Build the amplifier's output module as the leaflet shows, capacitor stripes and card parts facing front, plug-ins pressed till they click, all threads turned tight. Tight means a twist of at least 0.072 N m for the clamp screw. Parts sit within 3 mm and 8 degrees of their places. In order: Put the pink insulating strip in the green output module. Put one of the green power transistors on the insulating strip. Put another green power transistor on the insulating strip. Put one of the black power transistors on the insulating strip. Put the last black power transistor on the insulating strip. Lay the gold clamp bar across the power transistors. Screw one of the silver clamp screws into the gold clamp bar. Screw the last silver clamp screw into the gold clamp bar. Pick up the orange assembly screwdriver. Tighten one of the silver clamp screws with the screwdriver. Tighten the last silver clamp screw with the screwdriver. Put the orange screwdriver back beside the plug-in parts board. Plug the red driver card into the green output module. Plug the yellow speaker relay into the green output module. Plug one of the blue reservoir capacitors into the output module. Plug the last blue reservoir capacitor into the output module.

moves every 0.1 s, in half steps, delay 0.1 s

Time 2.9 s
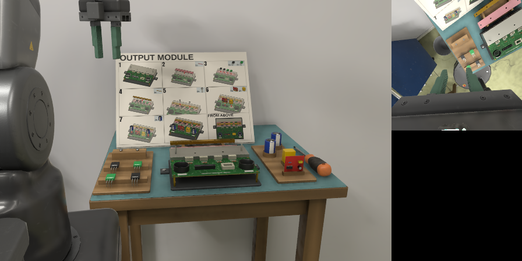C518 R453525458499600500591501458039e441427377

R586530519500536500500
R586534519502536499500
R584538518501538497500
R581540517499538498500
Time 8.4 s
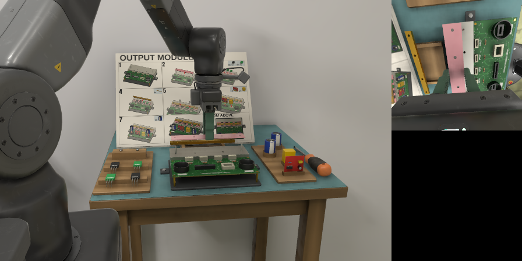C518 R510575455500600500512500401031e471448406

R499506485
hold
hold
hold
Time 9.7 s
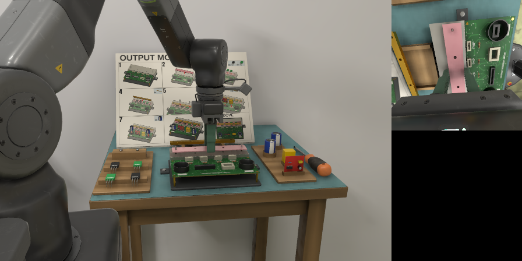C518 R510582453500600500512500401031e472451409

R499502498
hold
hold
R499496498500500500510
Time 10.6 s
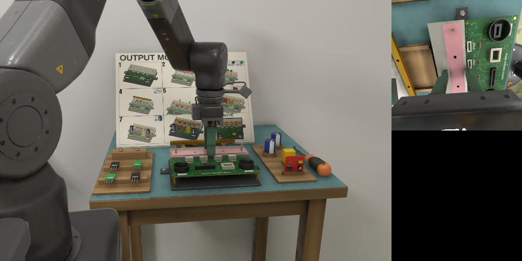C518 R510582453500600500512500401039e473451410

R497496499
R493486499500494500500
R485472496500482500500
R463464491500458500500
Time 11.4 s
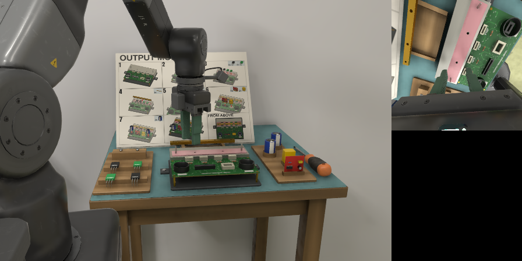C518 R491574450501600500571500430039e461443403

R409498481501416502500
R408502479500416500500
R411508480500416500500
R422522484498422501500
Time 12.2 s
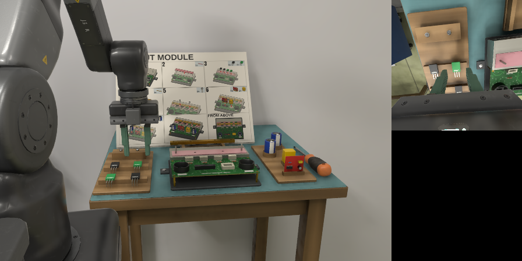C518 R465583444500600500600500510039e446442405

R501506497
hold
hold
R499508498500500500495
R500518500
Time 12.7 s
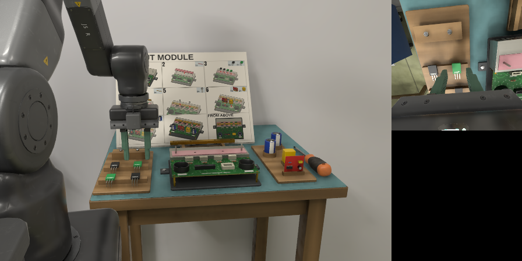C518 R465584444500600500600500509039e446443407

R500520500
R499516498
R499508498500500500495
R499502498
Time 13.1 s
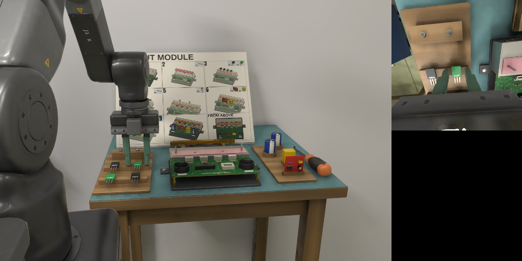C518 R465588445500600500600500510029e446446410

R499498498500500500497
hold
hold
hold
R499498498500500500474
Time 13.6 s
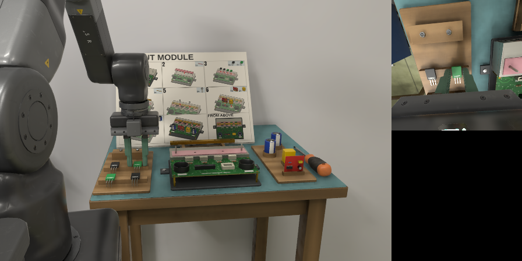C518 R465588445500600500600500510026e446446410

hold
hold
hold
R499492498
R501478497
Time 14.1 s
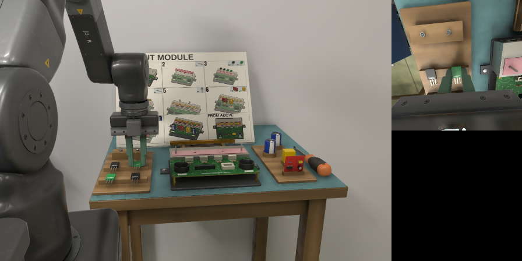C518 R465587445500600500600500510019e446445409

R511460499
R528442502
R552440507
R576452511
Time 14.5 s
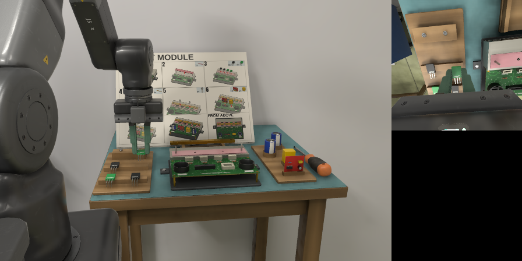C518 R471577446500600500600500510019e449440402

R592470512
R599484513
R600494515502498499500
R600498515
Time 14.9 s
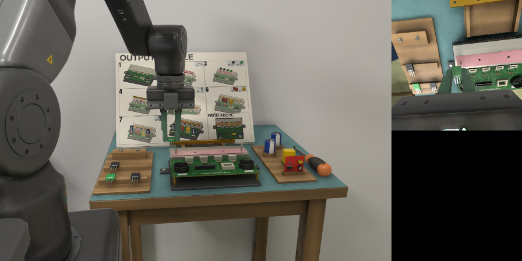C518 R491573449499600500599501510019e460441401

R599498513
R599498513499498498500
R596504512
R587514512
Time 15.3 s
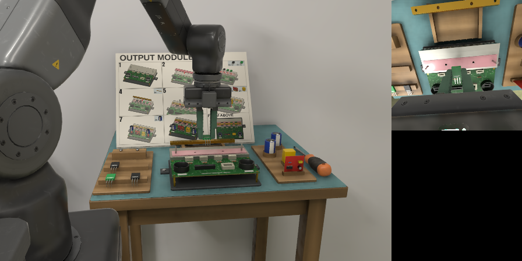C518 R513573452499600500599501511019e472447404

R566524509
R537528504
R516520501
R504508500
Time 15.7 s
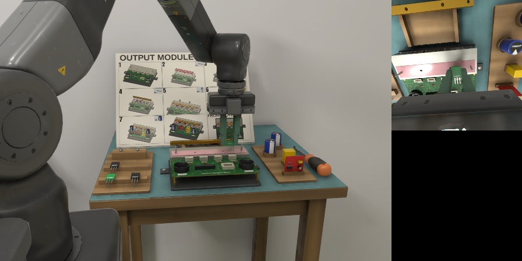C518 R523579454500600500599500511019e479453408

hold
hold
hold
R499500498
R499504498
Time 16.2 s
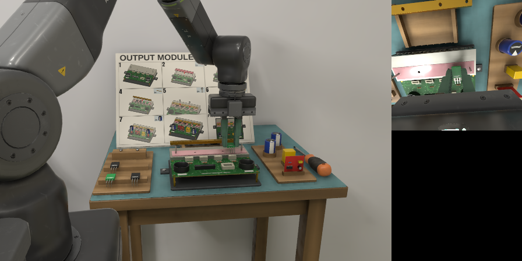C518 R523579454500600500599500511019e479453408

R497508499
R497510499
R499510498
R499510498
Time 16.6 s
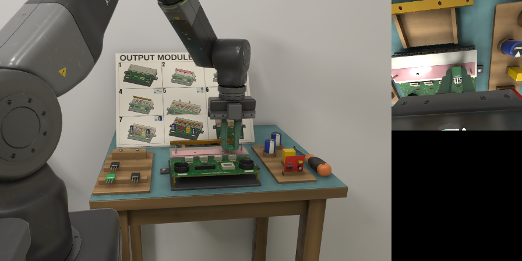C518 R523581454500600500599500511019e480454409

R499506498
hold
R498500496
hold
R499500498500500500510
R499500498500500500507
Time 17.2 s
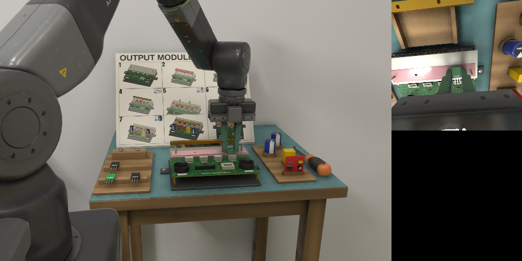C518 R523582454500600500599500511019e480455410

hold
hold
R497496499
R496486497
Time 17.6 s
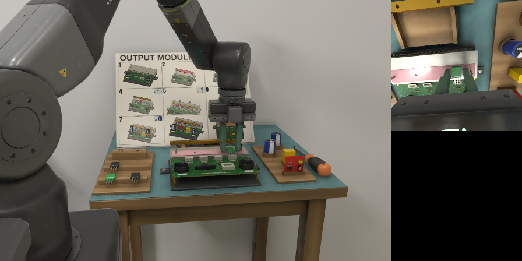C518 R523582454500600500599500511026e480455410

R490472494
R466462485
R438462476
R416476467
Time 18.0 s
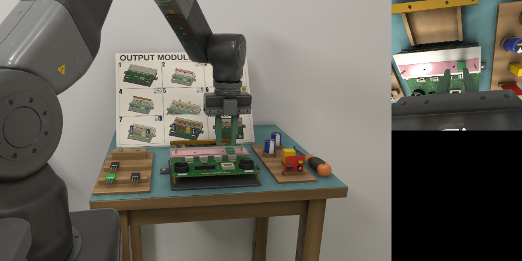C518 R516576451500600500599500511026e475448405

R406490460
R401496458
R401498458500502500500
R402500460
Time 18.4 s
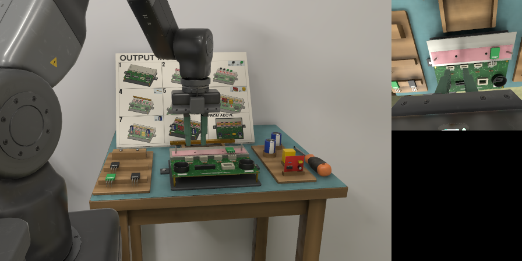C518 R496575443501600500599499511026e463441400

R402500460
R402498460
R401498458
R401500458
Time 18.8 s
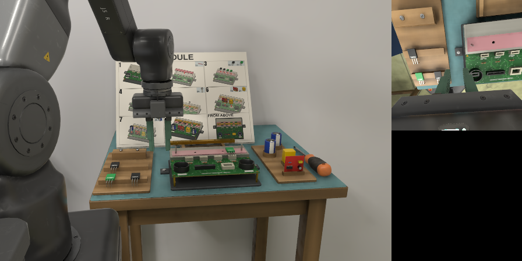C518 R472575433501600500599499510026e451436395

R403506459501502502500
R412520464
R424534470
R449538480
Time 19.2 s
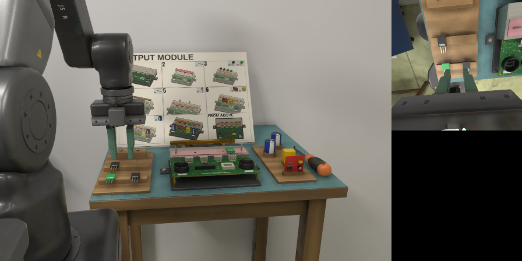C518 R456579427501600500600499510026e440435394

R475534490
R491520495
hold
hold
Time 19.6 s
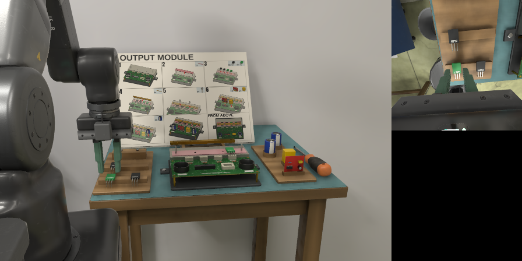C518 R452584426500600500600500510026e438438399

hold
R502500499
hold
R500504500
R498512501
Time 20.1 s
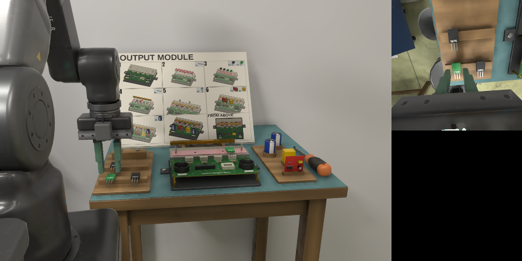C518 R453584426500600500600500510026e438438399

R498520501
R500520500
R501512497
R499504498
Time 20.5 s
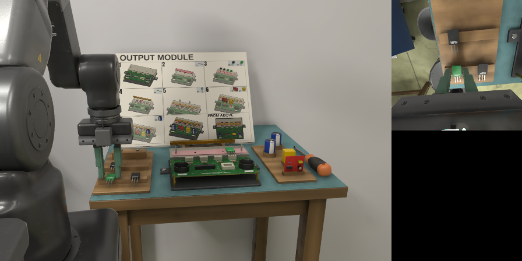C518 R453588426500600500600500510026e438441403

R499500498
hold
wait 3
R502500499
hold
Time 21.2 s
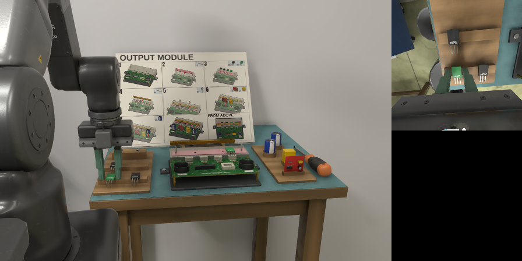C518 R453588426500600500600500510026e438441403

hold
hold
R499498498500500500474
hold
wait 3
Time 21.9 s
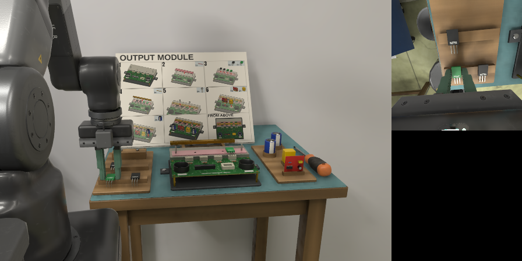C518 R453588426500600500600500510019e438441403

hold
R501492497
R501476497
R513458505
R536444516
